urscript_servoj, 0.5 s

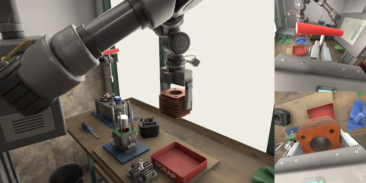R joints 122 22 -119 106 -67 25 -19, 514 -180 287, 0 0 -100, 17 -98 0, 100. L joints 97 72 -111 112 7 63 -98, 421 235 392, -22 -98 0, -98 22 0, 9. Torso joints 821. Base. Camera 98 -724 565, 41 85 -32, 89 -46 -6
servoj([2.1369, 0.3771, -2.0778, 1.8432, -1.1616, 0.4314, -0.3257]) # right
rq_move(23) # right
servoj([1.6878, 1.2528, -1.9385, 1.9581, 0.1280, 1.0994, -1.7102]) # left
rq_move(234) # left
set_torso([0.821])
set_base([0.000, 0.000, 0.0000])

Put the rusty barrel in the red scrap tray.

servoj([1.9623, 0.3857, -2.1491, 1.8283, -1.0746, 0.2453, -0.3470]) # right
rq_move(47) # right
servoj([1.6895, 1.2584, -1.9385, 1.9633, 0.1274, 1.1000, -1.7115]) # left
rq_move(245) # left
set_base([0.000, 0.000, 0.0003])
